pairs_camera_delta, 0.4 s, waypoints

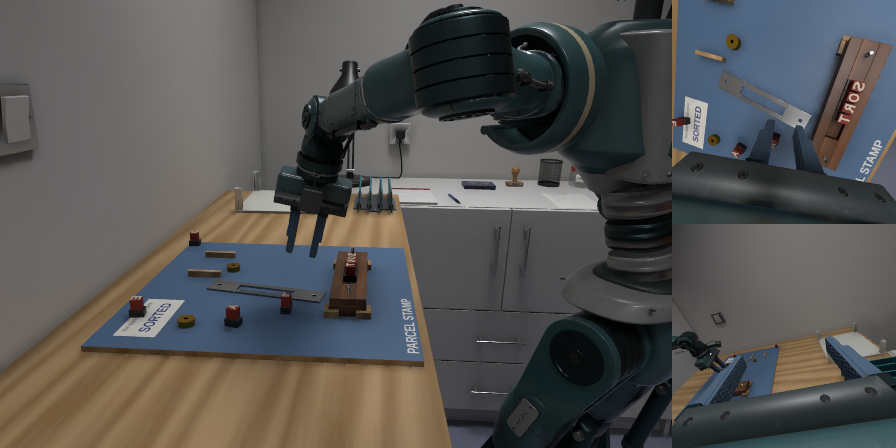R 294 -285 1118, -100 6 1, -1 -25 97, 110. L -54 36 804, -21 89 40, 98 21 3, 27. Base. Camera 363, 1 -96 -29

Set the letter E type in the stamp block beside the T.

R: position x=+0 y=+0 z=+0 | L: position x=-148 y=+12 z=-45 rotation rx=+5.8 ry=-4.1 rz=+1.5 grip=+2 | base forward=+0 left=+0 turn_left=+0.0
